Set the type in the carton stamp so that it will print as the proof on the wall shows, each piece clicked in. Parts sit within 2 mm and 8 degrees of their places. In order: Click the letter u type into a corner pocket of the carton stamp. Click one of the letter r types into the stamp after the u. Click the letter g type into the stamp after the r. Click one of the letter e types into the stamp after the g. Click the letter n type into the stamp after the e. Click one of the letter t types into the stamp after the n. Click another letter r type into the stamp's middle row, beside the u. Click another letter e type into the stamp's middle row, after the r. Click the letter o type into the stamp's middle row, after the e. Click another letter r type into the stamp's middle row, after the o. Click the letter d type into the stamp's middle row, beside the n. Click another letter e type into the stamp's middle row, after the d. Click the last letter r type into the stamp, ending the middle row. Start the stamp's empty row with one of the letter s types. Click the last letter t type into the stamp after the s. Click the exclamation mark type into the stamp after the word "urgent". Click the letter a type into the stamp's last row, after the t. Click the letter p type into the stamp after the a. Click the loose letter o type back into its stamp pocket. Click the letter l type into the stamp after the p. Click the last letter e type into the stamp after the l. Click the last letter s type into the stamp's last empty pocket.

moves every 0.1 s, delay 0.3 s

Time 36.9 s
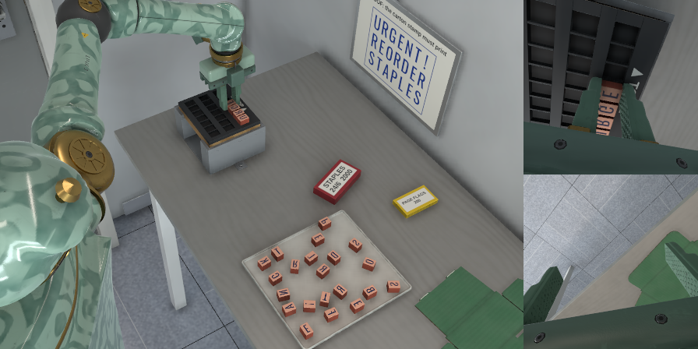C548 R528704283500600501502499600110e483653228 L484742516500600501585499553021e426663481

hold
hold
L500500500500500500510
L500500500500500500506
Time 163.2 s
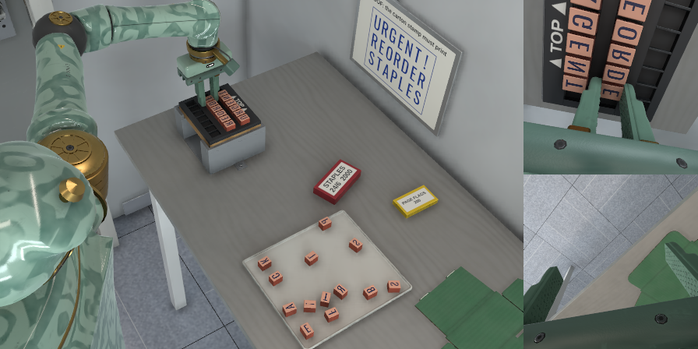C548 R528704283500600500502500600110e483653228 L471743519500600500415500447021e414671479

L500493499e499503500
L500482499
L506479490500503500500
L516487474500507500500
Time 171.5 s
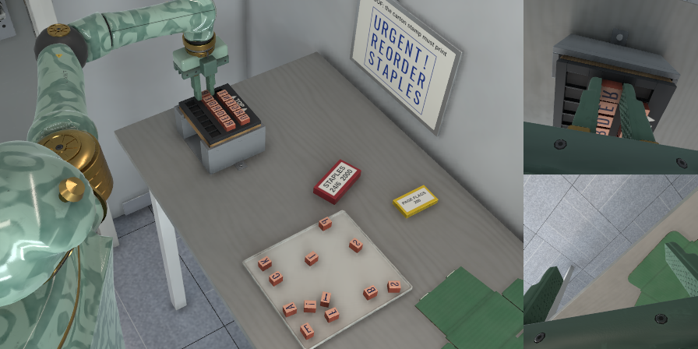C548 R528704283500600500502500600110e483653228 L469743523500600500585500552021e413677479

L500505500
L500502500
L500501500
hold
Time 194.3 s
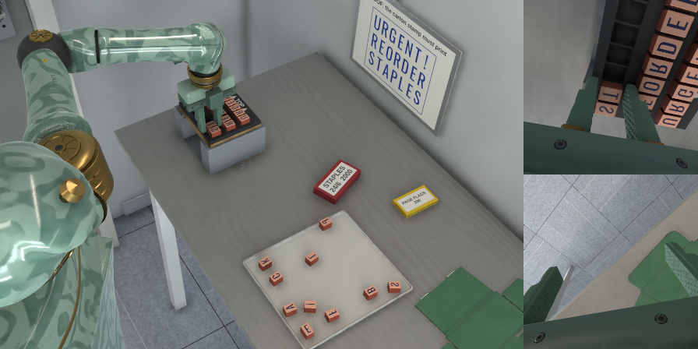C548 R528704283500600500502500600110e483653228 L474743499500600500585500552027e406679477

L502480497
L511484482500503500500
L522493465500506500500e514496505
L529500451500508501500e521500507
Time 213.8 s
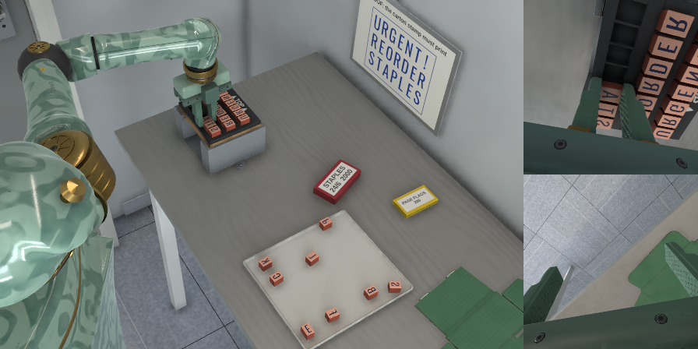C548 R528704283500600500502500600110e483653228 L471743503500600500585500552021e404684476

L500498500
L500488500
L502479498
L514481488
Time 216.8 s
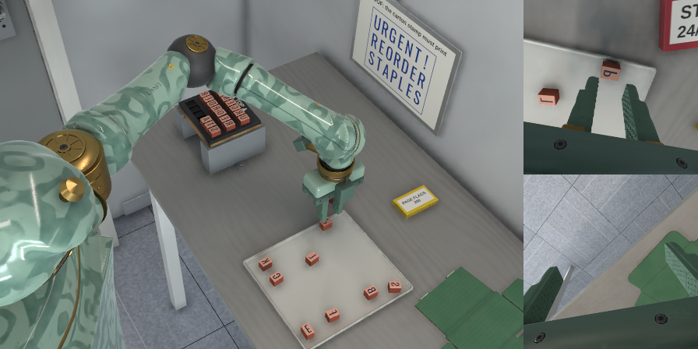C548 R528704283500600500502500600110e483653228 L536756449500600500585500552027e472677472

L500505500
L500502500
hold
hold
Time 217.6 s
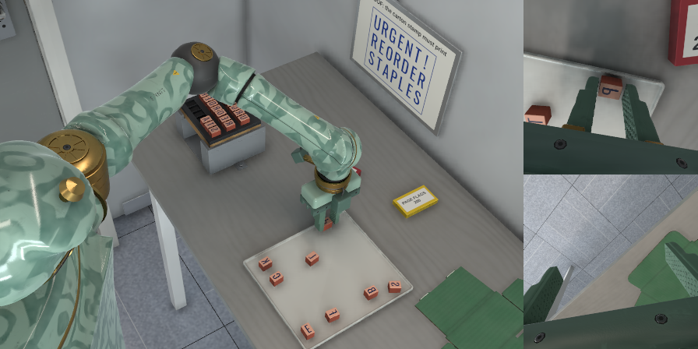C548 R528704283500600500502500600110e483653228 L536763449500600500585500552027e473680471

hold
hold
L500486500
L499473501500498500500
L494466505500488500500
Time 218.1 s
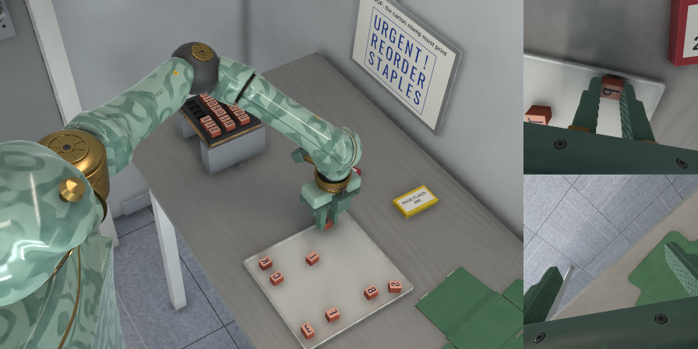C548 R528704283500600500502500600110e483653228 L536763449500600500585500552021e473680471

L487465510500476501500
L476466520499462501500
L467470529499452501500
L461476534500448501500
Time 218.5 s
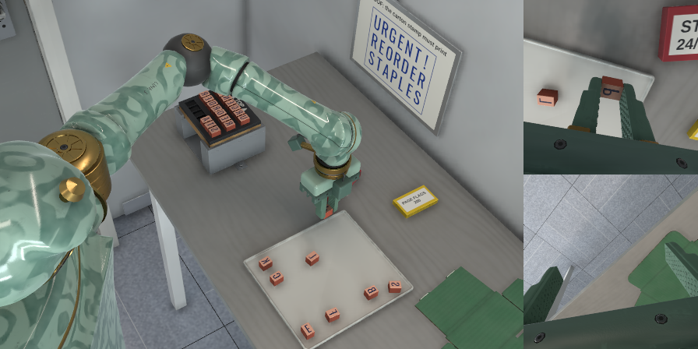C548 R528704283500600500502500600110e483653228 L534752450500600500578500562021e470677473

L458481536500447502500
L457486537500446502500
L456489537499446501500
L456491538499447501500e451510501
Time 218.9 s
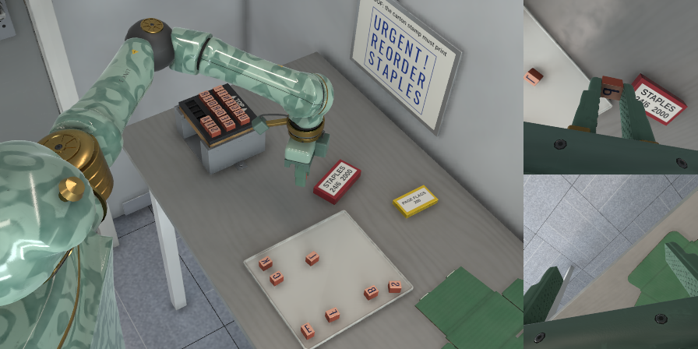C548 R528704283500600500502500600110e483653228 L520741462501600500521500598021e453674479

L456493538500447501500e454511498
L456496538500446501500e457509497
L455497538500446501500e459506494
L454498539500447501500e463504492
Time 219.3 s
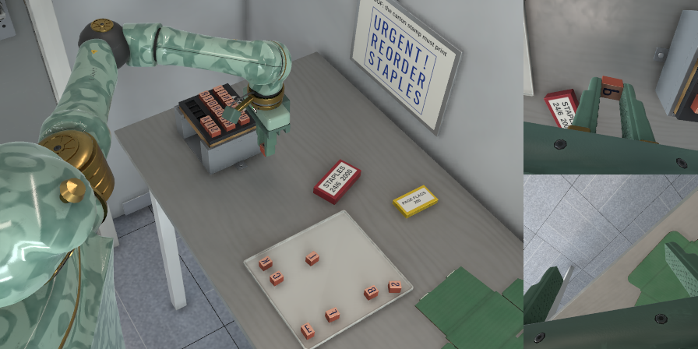C548 R528704283500600500502500600110e483654228 L502736478501600499446501584021e432676482

L457500538500447501500e468500492
L461501534500447501500e473499492
L466502530500449501500e478496493
L474503522500459501500e485495495
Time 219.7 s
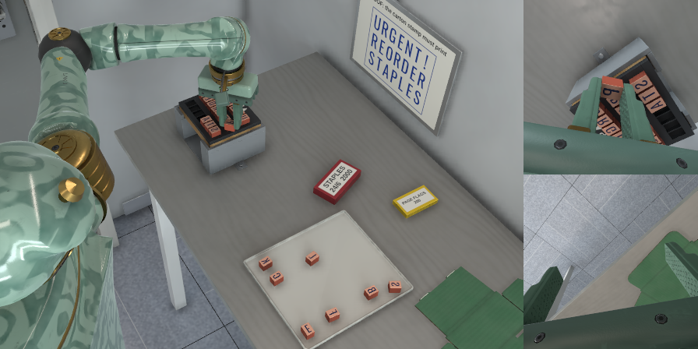C548 R528704283500600500502500600110e483653228 L483735494500600500402500521021e414679479

L483503514500471500500e492498497
L492503507500485500500e495499498
L497501502500495500500e498500499
hold
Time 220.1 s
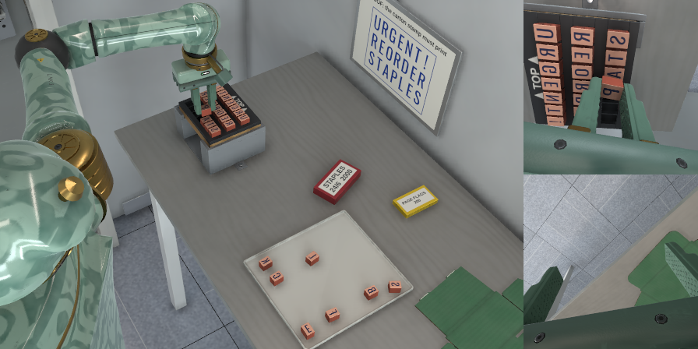C548 R528704283500600500502500600110e483653228 L470736505500600499410499456021e405678477

hold
L500505501500500500500
L499511501500499500500
L499512501
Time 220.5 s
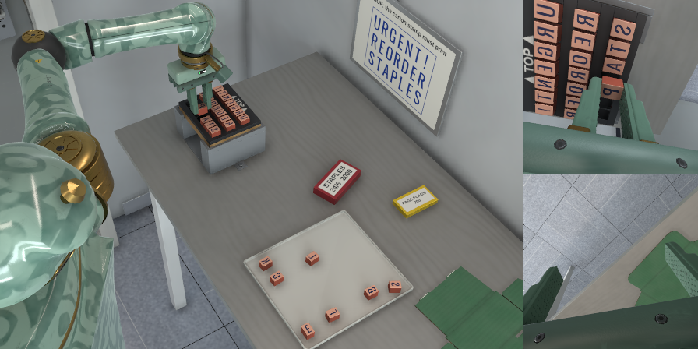C548 R528704283500600500502500600110e483654228 L469737506500600499415499448021e404678476

L499510500
hold
hold
hold
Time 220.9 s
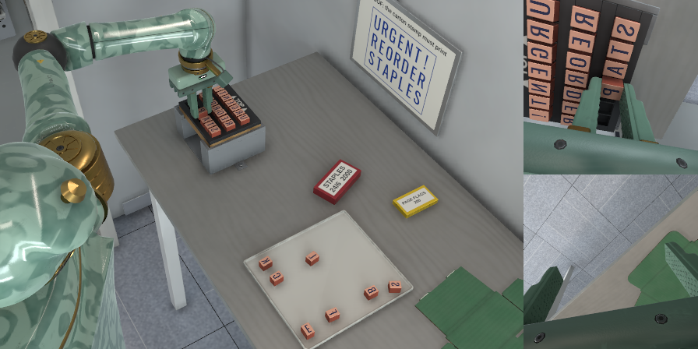C548 R528704283500600500502500600110e483654228 L469741507499600499415499447021e404678476

L499507500
L499513500
L500510500
L499508500
L499504500
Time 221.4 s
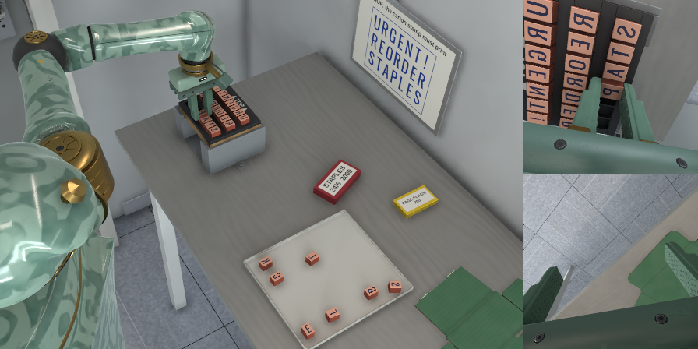C548 R528704283500600500502500600110e483654228 L469742506500600499415500447021e404679476

L499501500
L499500500e498503499
hold
hold
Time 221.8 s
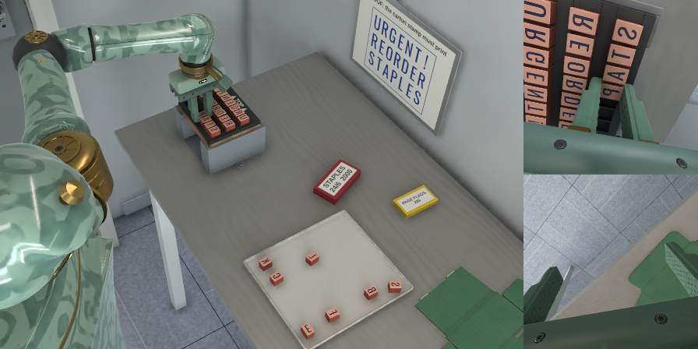C548 R528705283500600500502500600110e483654228 L469743506500600500415500447021e404679476

hold
L500500500500500500510
L500500500500500500506
L500498500
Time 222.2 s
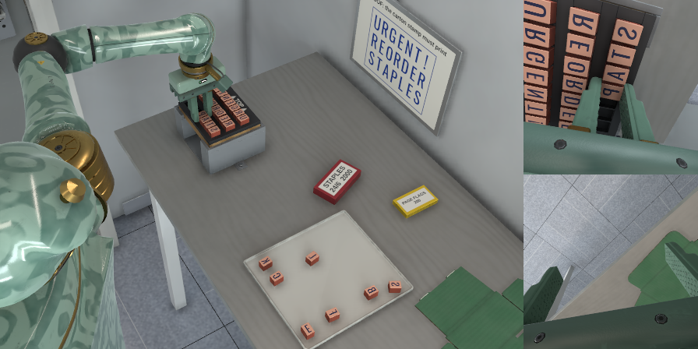C548 R528704283500600500502500600110e483654228 L469743506500600500415500448021e404679476

L500489500
L503480500
L519486501
L535498501e532500511
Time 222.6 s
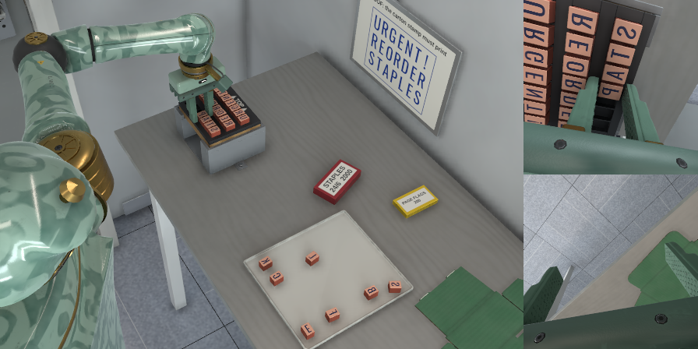C548 R528704283500600500502500600110e483654228 L469743507500600500415500447027e404679476

L529502501e525501508
hold
L500499500
hold
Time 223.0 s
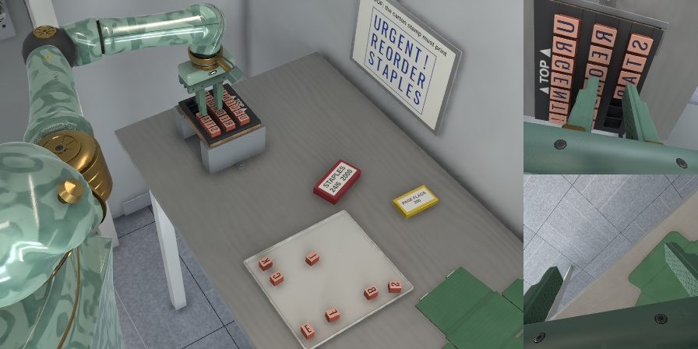C548 R528704283500600500502500600110e483654228 L476738507500600500415500448027e410677478

L500500500500500500473
hold
hold
hold
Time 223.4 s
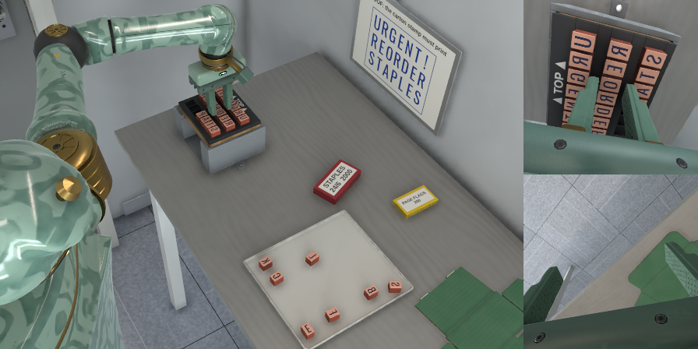C548 R528704283500600500502500600110e483653228 L479738507500600500415500447027e413677479

L500500500
L500504500
L500507500
L499509500
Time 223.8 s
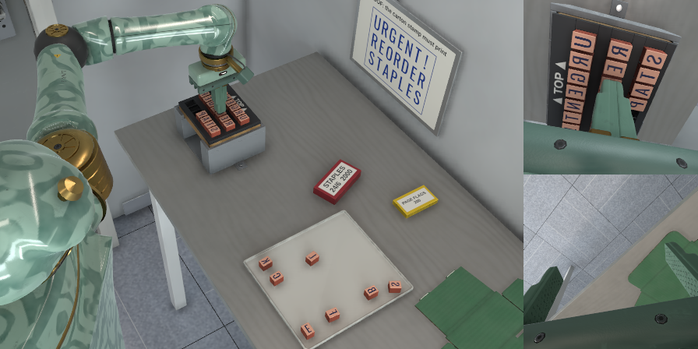C548 R528704283500600500502500600110e483653228 L479738507500600500415500447000e413677479

L499510500
L499509500
L500507500
L499500500
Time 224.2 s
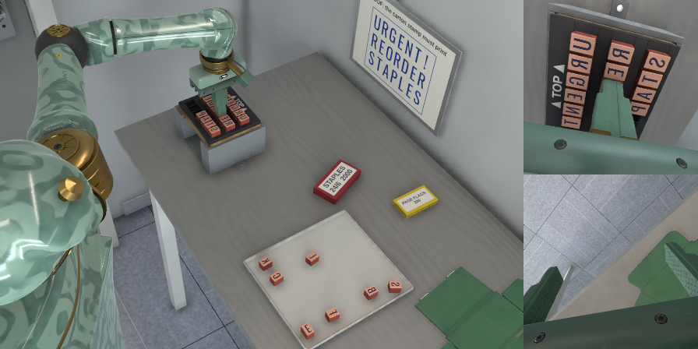C548 R528704283500600500502500600110e483653228 L479740507500600500415500448000e413677479

L499493500
L499491500
L499494499
hold
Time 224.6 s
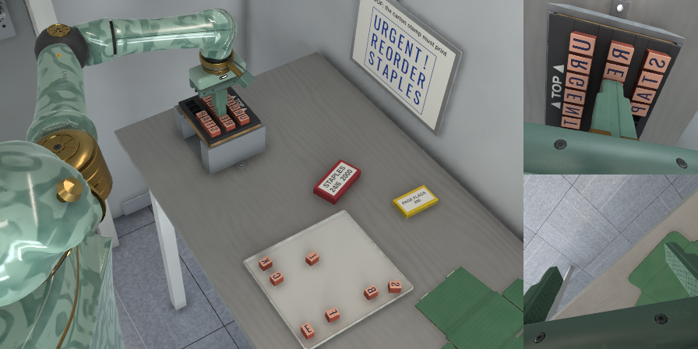C548 R528705283500600500502500600110e483653228 L479740507499600500415500448000e413677479

hold
hold
hold
L500500500500500500527
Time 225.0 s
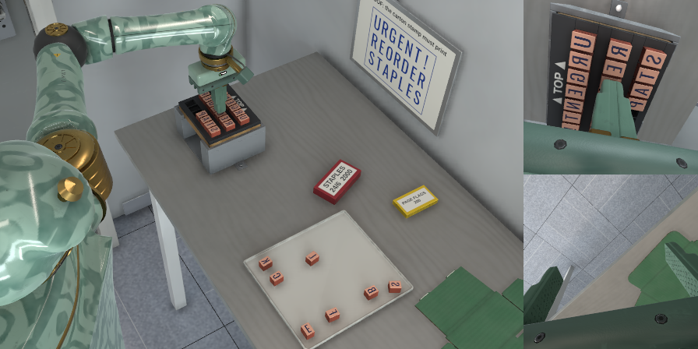C548 R528704283500600500502500600110e483653228 L479738507500600500415500447000e413677479

L500500500
hold
hold
L503499494500506500500e501504500
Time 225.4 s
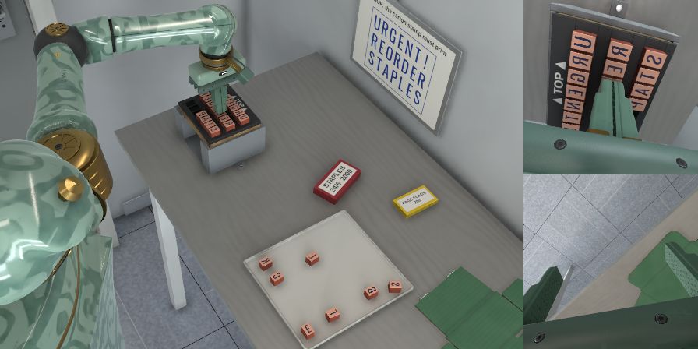C548 R528704283500600500502500600110e483653228 L479738507500600500415500447027e413677479

L509498484500517500500e504504501
L518497470500530500500e508504502
L525496458500542499500
L529497450500549500500
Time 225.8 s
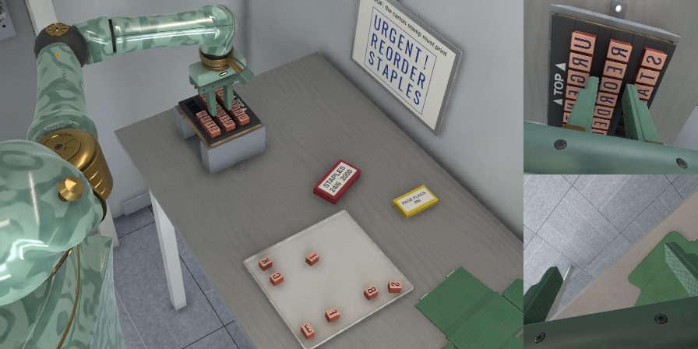C548 R528704283500600500502500600110e483653228 L480738506500600500413500450027e413677479

L531498448500551500500
L532500447500551500500e530498505
L531502447500550500500e534498502
L531503448499550499500e539497502
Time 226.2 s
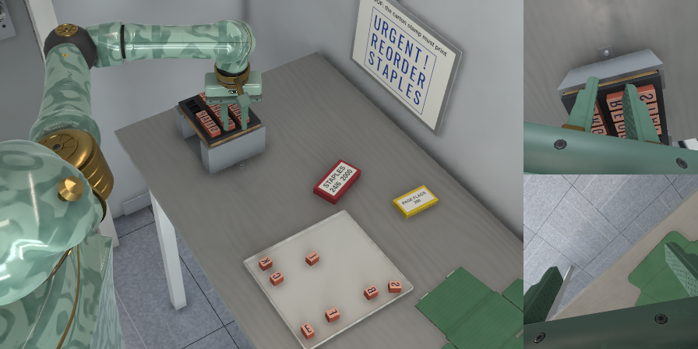C548 R528704283500600500502500600110e483653228 L491737487499600500401499514027e421677481

L531503448499550499500
L530506448499550500500
L531508448500551500500
L531511448500551499500e552494489
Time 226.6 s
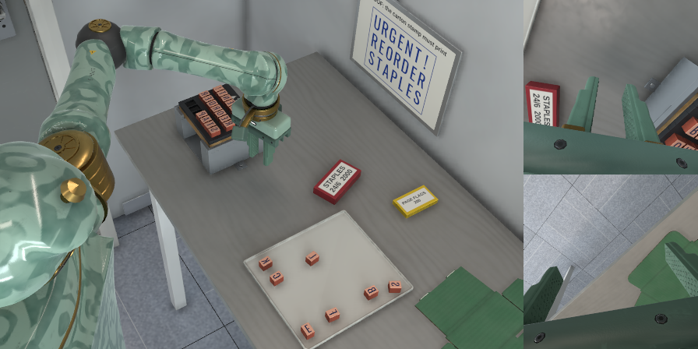C548 R528704283500600500502500600110e483653228 L503738468500600500430500571027e433676482

L530514449499550499500e553495484
L527517454499550499500
L523522462499550499500
L517524473499544499500
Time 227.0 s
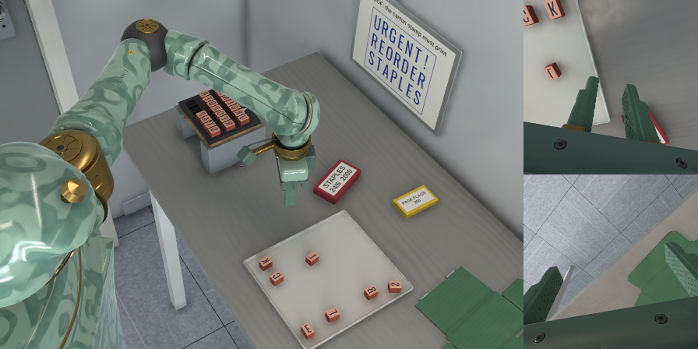C548 R528704283500600500502500600110e483653228 L517742446499600500498500600027e454674479

L510522484500534499500
L504514494500521499500
L501506499500509499500
hold
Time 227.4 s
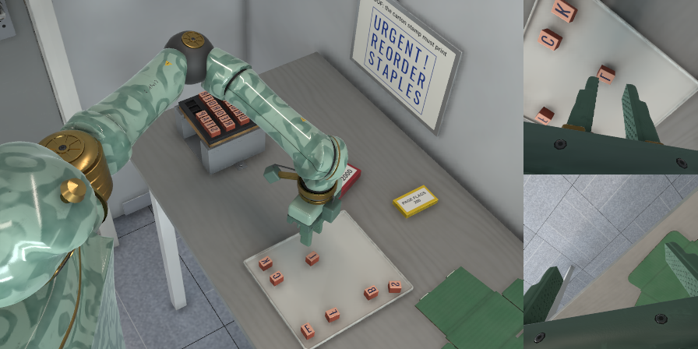C548 R528704283500600500502500600110e483653228 L527750429499600500564501577027e472676472

hold
hold
hold
L498510502
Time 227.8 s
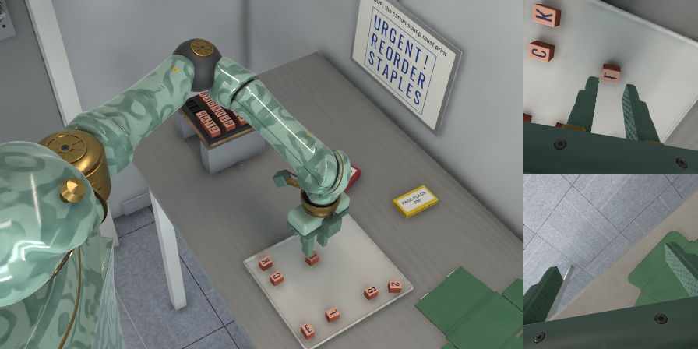C548 R528704283500600500502500600110e483653228 L528754428499600500578500563027e474678470

L497519502
L497520501
L499514501
L500509500
L500505500
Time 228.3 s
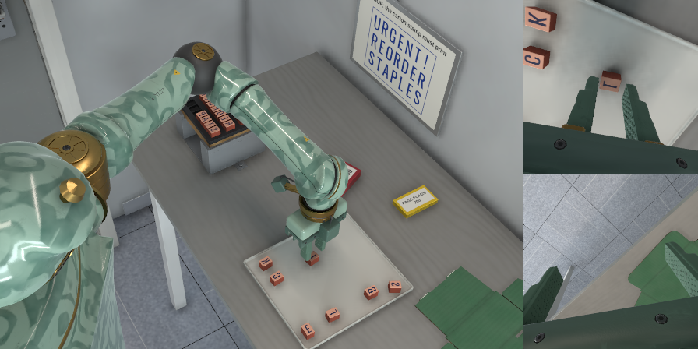C548 R528704283500600500502500600110e483653228 L527760428499600500578500563027e474679470

L499503500
hold
hold
L500499500500500500473
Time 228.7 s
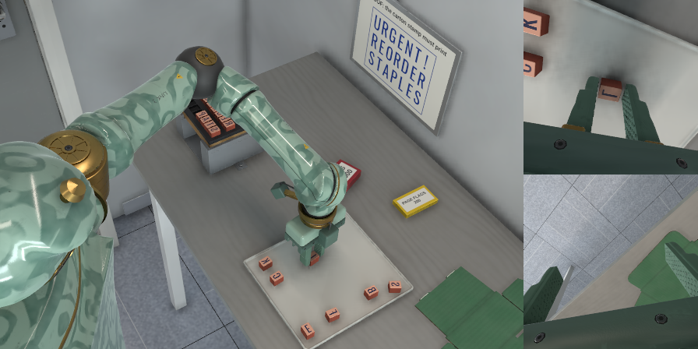C548 R528704283500600500502500600110e483653228 L527763428499600500577500563027e474681470

hold
hold
hold
hold
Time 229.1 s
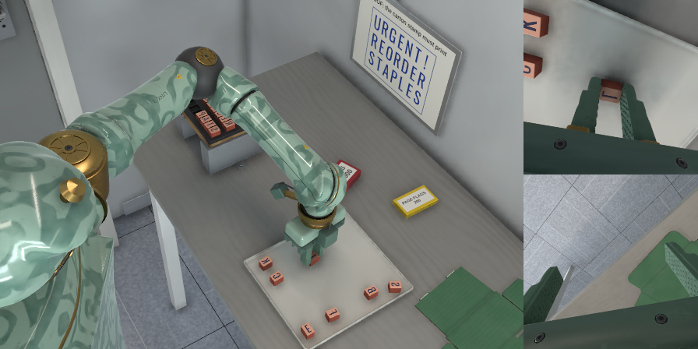C548 R528704283500600500502500600110e483653228 L527764428499600500577500563021e474681470

hold
L499486500
L498473501
L494464508
L487463517500501500500
L477466531500502500500
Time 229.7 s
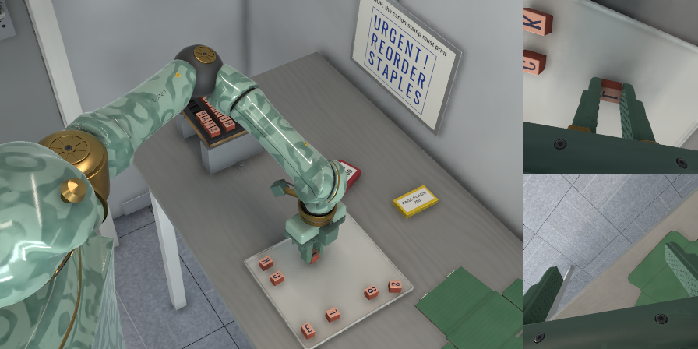C548 R528704283500600500502500600110e483653228 L527760428500600500577500563021e474681470

L468471543500503500500
L463477550500503501500
L462482552500502501500
L461487553500502501500
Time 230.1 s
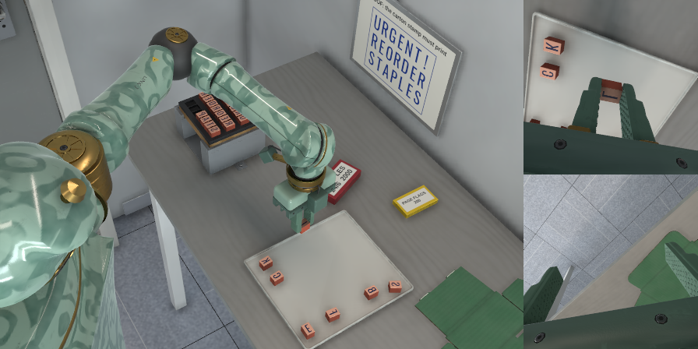C548 R528704283500600500502500600110e483653228 L520745438501600500579500562021e464676476

L461490553501502501500
L460492554501503500500e447506500
L460494554e450510496
L460496554500502500500
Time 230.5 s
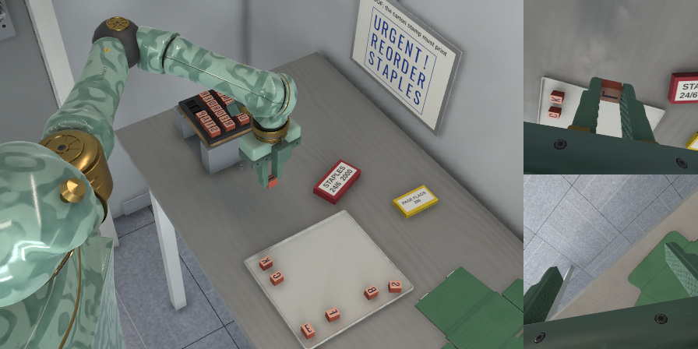C548 R528704283500600500502500600110e483654228 L504738459500600499581500559021e438675482

L460497554501503501500
L460499555e467506491
L461500554501502500500e473509491
L464501550501502500500e479508492
